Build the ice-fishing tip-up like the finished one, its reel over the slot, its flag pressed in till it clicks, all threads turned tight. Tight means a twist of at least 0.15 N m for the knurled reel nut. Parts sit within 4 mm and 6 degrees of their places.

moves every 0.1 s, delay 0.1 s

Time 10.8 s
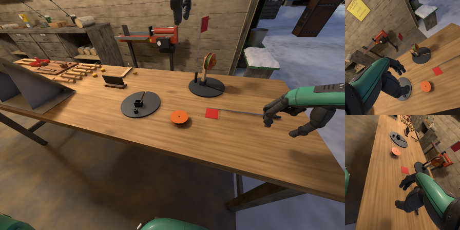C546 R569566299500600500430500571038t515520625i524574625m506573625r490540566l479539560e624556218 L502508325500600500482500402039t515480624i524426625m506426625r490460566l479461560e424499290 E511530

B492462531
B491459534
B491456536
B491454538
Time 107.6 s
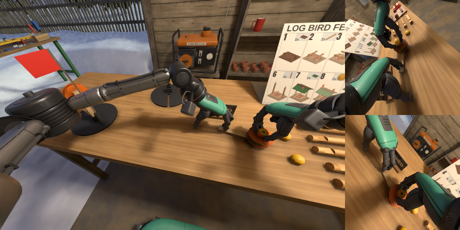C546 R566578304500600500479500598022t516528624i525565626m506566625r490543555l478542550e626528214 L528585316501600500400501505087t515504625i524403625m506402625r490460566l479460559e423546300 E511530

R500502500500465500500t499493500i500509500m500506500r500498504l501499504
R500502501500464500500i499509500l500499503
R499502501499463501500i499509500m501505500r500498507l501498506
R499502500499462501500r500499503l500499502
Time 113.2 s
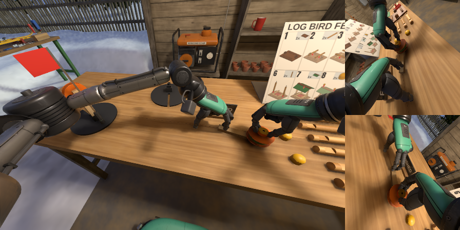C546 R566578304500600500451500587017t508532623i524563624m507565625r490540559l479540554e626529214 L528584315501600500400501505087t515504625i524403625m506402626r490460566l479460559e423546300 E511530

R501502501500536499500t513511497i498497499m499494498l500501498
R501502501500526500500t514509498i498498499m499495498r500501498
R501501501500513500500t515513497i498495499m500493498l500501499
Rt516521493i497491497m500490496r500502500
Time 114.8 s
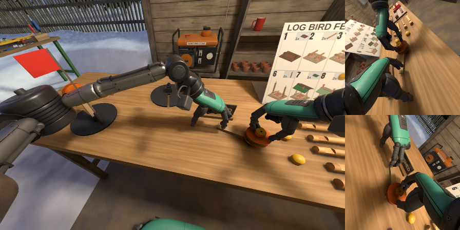C546 R566578305500600500445500583036t514521624i523574625m506571625r490540561l478540554e626529214 L525580315500600500400500505087t515504625i524403625m507402626r490460566l479460559e421544300 E511530

R499503500500450501500t501500500m500502500r500500502l500500503e497493527 L464494500
R499503499499447501500m500503501r500500502l500500502 L463495500
R499502499499445501500i502501501e490489543 L469496500
R499502499499444501500i502498500r500500502 L479496500
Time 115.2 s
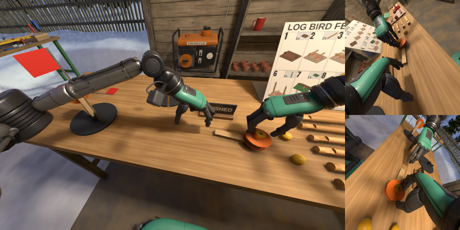C546 R567578304500600500403500525042t515520624i523582626m506573625r490540564l478540558e625526223 L510577315500600500400500505086t515504625i524403625m506403626r490460566l479460559e409543294 E511530

R500502499500443500500i501496500r500500502l500500501 L489498500
R500501499500444500500i500495499m501502500e478494549
R499501500499458501500i500494499
R499501500499480500500i500493500
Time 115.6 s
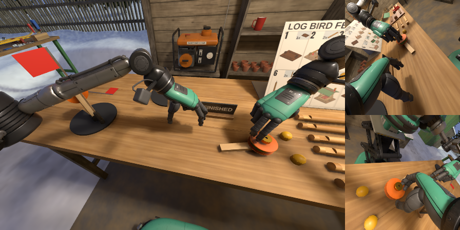C546 R566577304500600500414500449041t515520624i524580625m506573625r490540566l478540559e618523242 L506576315500600500400500505086t515504625i524403625m506403626r490460566l479460559e405543291 E511530

R500500500500494500500i500494500m500502501
R501500499i500494500
hold
Ri499496500
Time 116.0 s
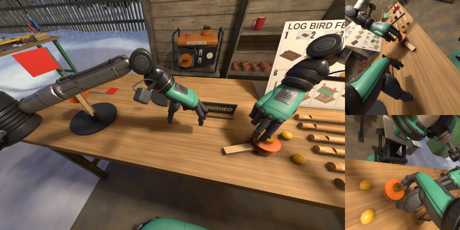C546 R566578304500600500420500440040t515520624i524576626m507574625r490540566l478540559e615522246 L506576315500600500400500505086t515504625i524403625m506403626r490460566l479460559e405543292 E511530

hold
Ri499496499
L501501500
Ri500497499m499500500
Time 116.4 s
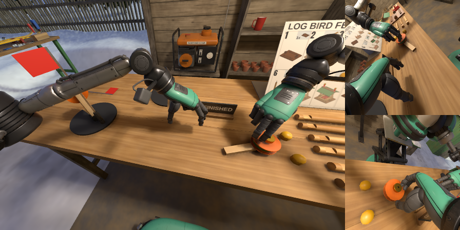C546 R566578304500600500420500440039t515520624i523574625m507574625r490540566l478540559e615522246 L506576315500600500400500505086t515504625i524403625m506403626r490460566l479460559e405543292 E511530

hold
Ri500498500
Ri500499500
hold
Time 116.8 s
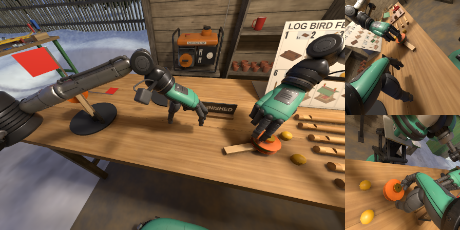C546 R566578304500600500420499440039t515520624i524574625m506574625r490540566l478540559e615522246 L506576315500600500400500505086t515504625i524403625m506403626r490460566l479460559e405543292 E511530

R499500499
R498499497
R498498493i500500501m501500500
R499497490i500501500
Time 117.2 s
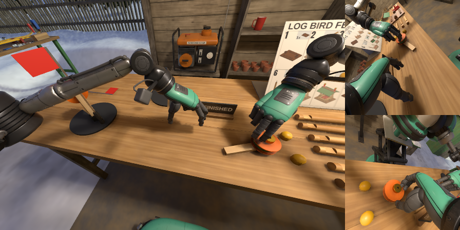C546 R565577303500600500420500440038t515520624i524573625m506574625r490540566l478540559e616522246 L506576315500600500400500505086t515504625i524403625m506403626r490460566l479460559e405543292 E511530

R502498489
R505500490i500499500
R505501493i500499500
R503501497
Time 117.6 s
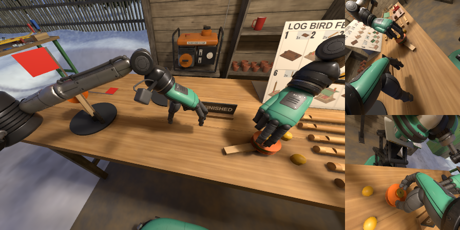C546 R567577299500600500420500440038t515520624i524573625m507574625r490540566l478540559e618523242 L506576315500600500400500505086t515504625i524403625m506403626r490460566l479460559e405543292 E511530

hold
hold
Rm500499500 L500499501500499500500i500501500
R499500499t500506500i500494500m500494500 L500497510500493500500t500494500i500506500m500506500
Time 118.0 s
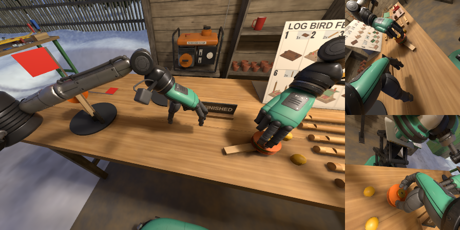C546 R567577298500600500420500440038t515520624i524573625m507574625r490540566l478540559e618523241 L506576315500600500400500505086t515504625i524403625m506403626r490460566l479460559e405543292 E511530

R498500498t500511500i500490500m500489500 L500494521500485500500t500489500i500512500m500511500
R498500498t501512498i499494499m499495498r500500499 L499492535500475500500t500489500i500512500m500511500
Rt503529490i498486496m499487495r500500497l501500498 L499490548500466500500t500490500i500512500m500512500
Rt506542478i497479491m499480490 L498488555501463500500t500490500i500512500m500512500e510487507
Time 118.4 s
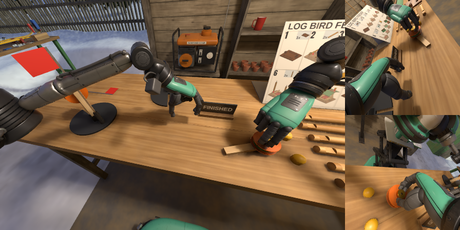C546 R566577298500600500420500440020t515530623i523566625m506565624r490540565l478540559e618523241 L506573329500600499404499470062t515492625i524416625m506415626r490460566l479460559e406541293 E511530

Rt506543477i497475490m499478490r500500497l501501497 L496489558501462500500t500490500i500510500m500512500e513487508
Ri497474489r500500497 L494491560501462500500t500490500i500505500m500506500e517489510
Rt504535482i498477491m499482492l500500498e499497500 L492493561501462500500t500498499i500503499m500503499e521491511
Rt503529488i498481494m500487495r500500497l500500498 L489496561501462500500t501482496i499511498m500510497r500500498l500500499e524492511
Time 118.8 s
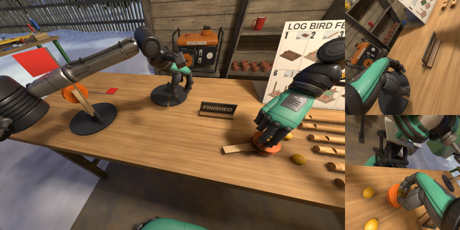C546 R566577298500600500420500440017t515532623i523565625m505563624r490540562l479540556e618523241 L504570351500600499429499429041t515482625i524425625m506426626r490460566l479460559e411536296 E511530

Rt502525490i497485495m500489496l500500498 L486498560501462500500t500498500i500501500m500501500r499500500l500501500e527492510
R500498500t502522492i496487496m500490496r500500497l500501498 L480504553501462500500t501487498i499505500m500506499r500500499l500500499
R500495500t502519493i497488496m500491496l500501498 L475508543501464501500t499506501i500495501m500496501r500500501l501500501
R499489500t502517494i498489497m501492497r500501498l500501498 L475512524501472501500t500505501
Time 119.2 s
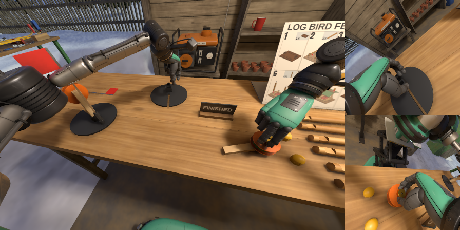C546 R567577298500600500420500440018t515531623i524565625m505564624r490540559l479541553e618522241 L497571375500600499477499403027t516472623i523431625m506431624r490460565l478461559e422534300 E511530

R499482499500501499500m500493497l500501498 L480512508501481500500m500496501
R497476494500505497500t502519493i498488496m500492497r499501499 L488508500501490500500
R494474487499509495500t503526490i498485494m500489495r499501499 L496502498
R490475479499517491500t503529488i498482494m500486494
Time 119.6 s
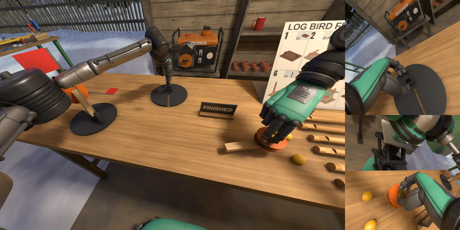C546 R565568296504600499416503446018t515531623i524565625m506564624r490541557l478542551e619520239 L490574379500600500501500400037t515479624i523427625m506427625r490460566l479461560e423535301 E511530

R486477474498525487500t503530487i498482494r500501499
R484477475496529485500t504531486i497482493m500485493r500502499e503487482
R483478480494531484500t504531487m500486494e498483491
R484478489492532484500t504529488i496484494e494482501
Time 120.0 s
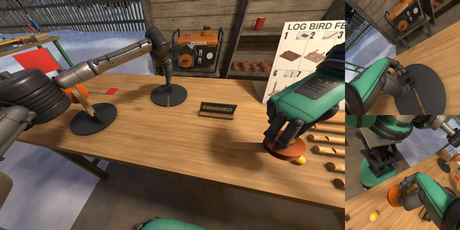C546 R561559286520598491404518477017t514531623i525564625m506564624r490543556l478542551e620516232 L490574379500600500501500400037t515479624i523427625m506427625r490460566l479461560e423535301 E511530

R485478497490533485500e490480509
R487477505489533487500t504527489i497486495m499488495e487478513
R488478510487533488500t503525490m499489495e484477516
R489479516486533490500t503524491i497486495m499490496e481478519
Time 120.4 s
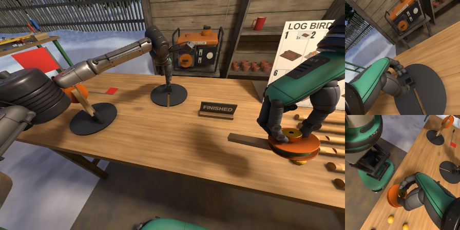C546 R554549285529587461411540523018t514531623i525564625m506564624r490543556l478542551e615505237 L490574379500600500501500400037t515479624i523427625m506427625r490460566l479461560e423535301 E511530

R490480521485532491500m500490496e481486523
R492481525484532493500t503523492e482493525
R493484528483533495500t503524491
R494486530483533497500t504525490m500489495
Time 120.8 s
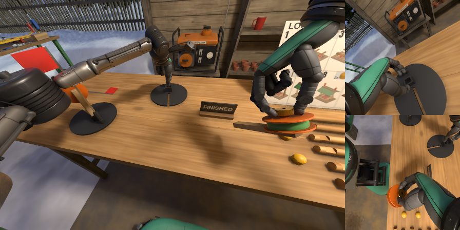C546 R550540294510572431434557549018t514531623i524564625m506564624r490543556l478542551e607500246 L490574378500600500501500400037t515479624i523427625m506427625r490460566l479461560e423535301 E511530

R494488531483532499500
R495491531483532501500t504527489i498484494m500488495
R496494531483532503500t504529488i497483494m500487495e494512515
R497497529484532505500t504530487e501520513
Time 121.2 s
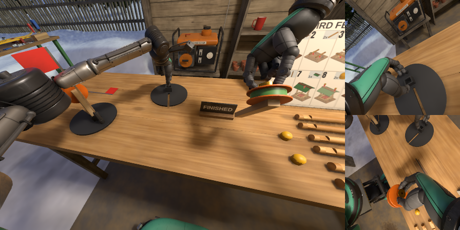C546 R546535307473552419460570559018t515531623i524564625m506564624r490543556l478542551e602502255 L490574379500600500501500400037t515479624i523427625m506427625r490460566l479461560e423535301 E511530

R497501527485532507500e507524508
R498505523486533509500t503529488e516529499
R498509519487533511500t503528488e521533491
R497512515488532512500e524534485 Le500497500
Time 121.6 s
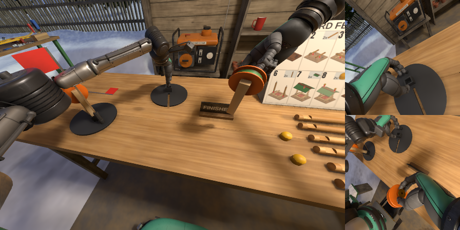C546 R544536317436532430476578558018t515531623i523565625m506564624r490543556l478542551e605511256 L490574379500600500501500400037t515479624i523427625m506427625r490460566l479461560e423535301 E511530

R497514511490529512500t503527489i498483494m500488495e524534480
R497510506494522509500t503526490i498484494m500489495e519526480
R498508502496514506500t503525490
R498502501498507503500
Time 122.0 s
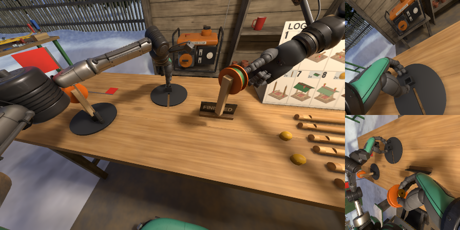C546 R541540323411513456485582555018t514531623i524565625m506564624r490543556l478542551e614524249 L490574379500600500501500400037t515479624i523427625m506427625r490460566l479461560e423534301 E511530

Rm500489496
R500500500
hold
hold
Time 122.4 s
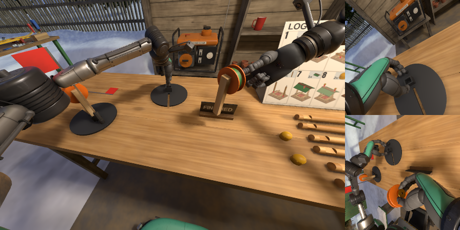C546 R541541323409511460486582555018t514531623i523565625m505564624r490543556l478542551e615526248 L490574379500600500501500400037t515479624i523427625m506427625r490460566l479461560e423534301 E511530

hold
R499499499
hold
L499499499
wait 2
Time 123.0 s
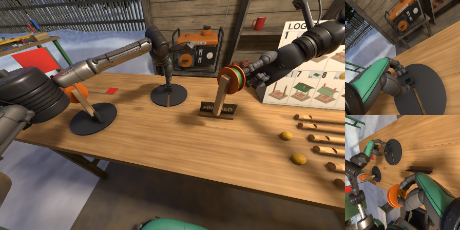C546 R541541323409511460485582555018t514531623i523565625m505564624r490543556l478542551e615526248 L490574378500600500500500400037t515479624i523427625m506427625r490460566l479461560e423534301 E511530

hold
L500504501
L500510502
L500517501
L500520501
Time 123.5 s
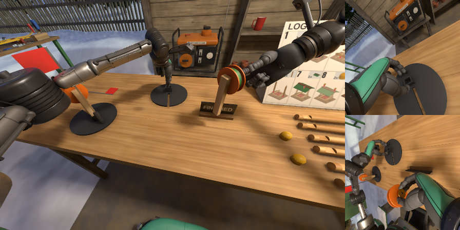C546 R541541323409511460486582555018t514531623i523565625m505564624r490543556l478542551e615526248 L490577379500600500500500400037t515479624i523427625m506427625r490460566l479461560e423536301 E511530

L500516500
L500509500500500500500
L500504499
hold
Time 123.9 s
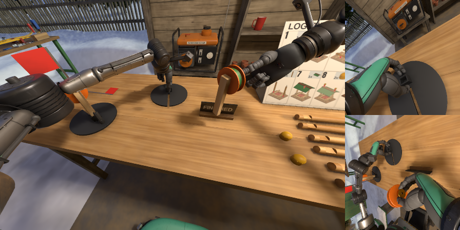C546 R541541323409511460486582555018t514531623i523565625m505564624r490543556l478542551e615526247 L490582379500600500500500400037t515479624i523427625m506428625r490460566l479461560e423538300 E511530

Lm500498500
hold
R500499500 Lt500496500i500502500m501501501
Lt500494500i500508500m500507501
Li500510500m500509501
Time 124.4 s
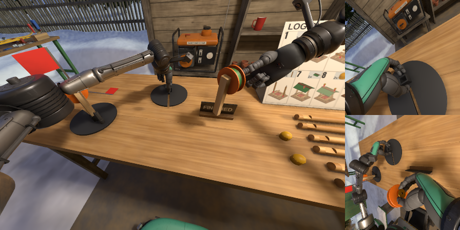C546 R541541323409511460485582555018t514531623i523565625m505564624r490543556l478542551e615526248 L490583379500600500501500400034t515478624i523428625m506429625r490460566l479461560e423538301 E511530

Lt500495500i500505500m500505500
Lt500496500i500504500m500503500
Lt500499500i500501500
Lt501482494i499509497m500510496r500500498l500500499
Lt504465485i498517493m499518491r500500497l500500497
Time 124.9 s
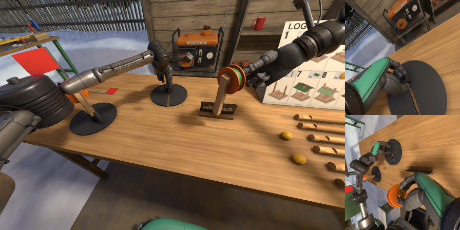C546 R541541323409511460485582555018t514531623i523565625m505564624r490543556l478542551e615526248 L490583379500600500500500400021t515472624i523436625m506436626r490460566l479461559e423538301 E511530

Lt504461482i497519492m499520490
L500498498500496500500t504465484i498517493m499518491r500500497l501500497
L499498496500491500500t504466485i498518494m499518492r500500497
L499498492500484500500t503469487i498516495m499517493l501500498
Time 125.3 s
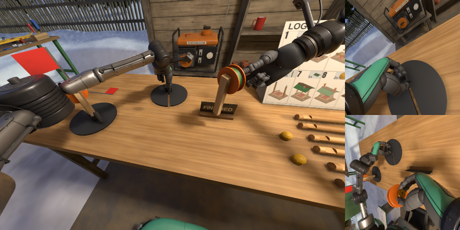C546 R541541323409511460486582555018t514531623i523565625m505564624r490543556l478542551e615526247 L490583379500600500505500400018t515470624i523437625m506437625r490460563l479460556e423538301 E511530

L498499488500478500500t503473490i498514496m499514494r500500497l500500498
L498499485500473500500t502479493i498511497m500512496l500500498e512496503
L497499484500471501500t501485496i499508498m500509497r500500497l500500498e515495504
L498499484500471501500t501489497i499506498m500507497r500499497l500499498
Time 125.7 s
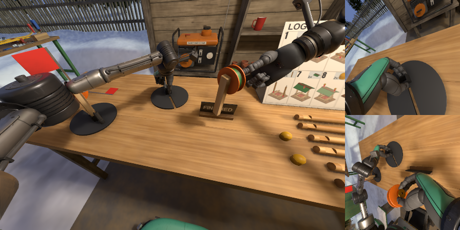C546 R541541323409511460485582555018t514531623i523565625m505564624r490543556l478542551e615526248 L489583373500600500542500409019t515472624i523437626m506437626r490460559l479460553e428537302 E511530

L498500484499471500500t501492498i500504499m500505498
L498500483499470500500t501494498i500502499m499504498l500499499
Rt502524491i497483494 L499500482499470500500t502493498r499498499l500499499
L500500482499471501500t502490498i499503499m499506498e520496502
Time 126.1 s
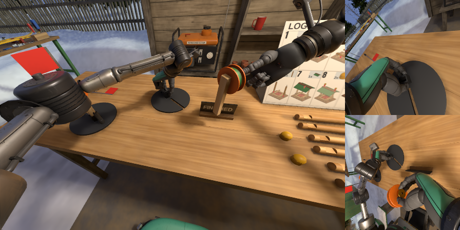C546 R541541323409511460485582555018t514531623i523565625m505564624r490543556l478542551e615526247 L488583367500600500573500432021t514473624i524437625m506437626r490459557l479459552e433538303 E511530

L500500482499471501500t503484496i499506498m500508497e519487502
L500499482500470500500t504476492i498510497m500512495e517484501
L500499481500470500500t504473490i498512496m499514494e516480500
L501499481499471500500m499515494e518475499
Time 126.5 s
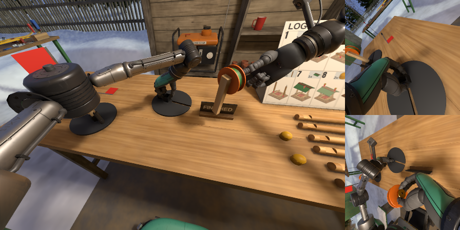C546 R541541323409511460485582555018t513531623i523564625m505564624r490543556l478542551e615526247 L488583359500600501595500469019t515472624i523438625m507437625r490458556l478459551e441535304 E511530

L502499481499471500500t504475491m499514494e519475498
L503499481500470500500t504476492r500499499e517479497
L503499482500470500500t503478493i499511497m499512495e516483497
L503499483499472500500t503480494i499510497m499511495e513486496
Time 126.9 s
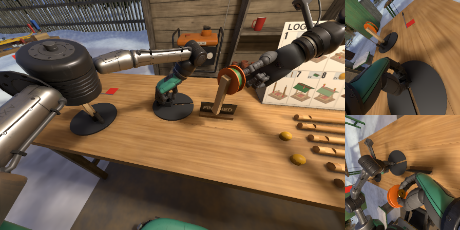C546 R541541323409511460485582555018t513531623i523564625m505564624r490543556l478542551e615526248 L489583351499600501599501512019t515471624i523438625m506437625r490457556l478459551e448525303 E511530

L503499484499474500500t503482495i499508498m500510496e510491497
L503499487500481500500t502484496i499507498m500509497e505495498
L502499491500488500500t501485496m500508497e502498499
L501499496499494499500t501486496i499506498
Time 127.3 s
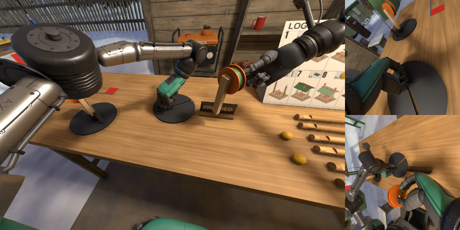C546 R541541323409511460485582555018t513531623i523564625m505564624r490543556l478542551e615526247 L490583345499600500589501545020t516472624i523438625m506437626r490457556l478459551e453520302 E511530

Rt505525491i498484494 Lt501488497i500505498m500507497
L500499499500500500500t501489497m500506497
Li500505499
Lt501487497i499506499m499507497
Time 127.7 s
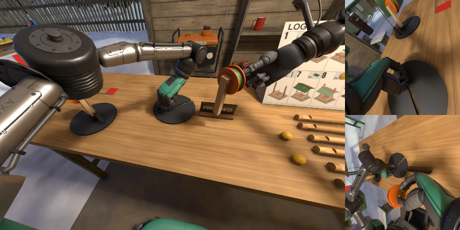C546 R541541323409511460486582555018t514530624i522564625m505563624r490543556l478542551e615526247 L490583345499600500589501546020t516472624i524437625m507437626r490457556l478459551e453521302 E511530

Lt501483495i499508498m499509496
Lt501486496i499506498m499507497
Lt500495499i500502499m500502499
Lt500501500i500499500m501499500
Rt503524491m501491496 Lt500502500i500498500m501499500
Lt500502500i500498500m500498500
L500500500t500502500i500497500m500498500
Rt503526490m500490496 Lt500505500i500494500m500493500r500501501l500501501
